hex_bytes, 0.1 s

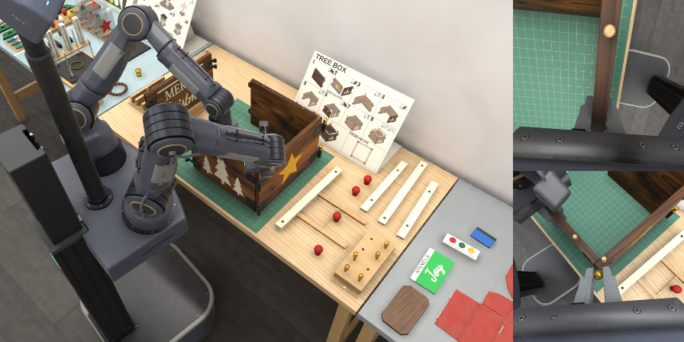R 20 1050 895, -11 87 49, 98 0 21, 13. L -102 1129 1020, 0 100 0, -65 0 -76, 15. Base. Camera 1313, 1 77 64, 100 -1 0

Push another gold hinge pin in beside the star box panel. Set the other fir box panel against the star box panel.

7C57FF819800800800FFF800800800800800800FFE800800800
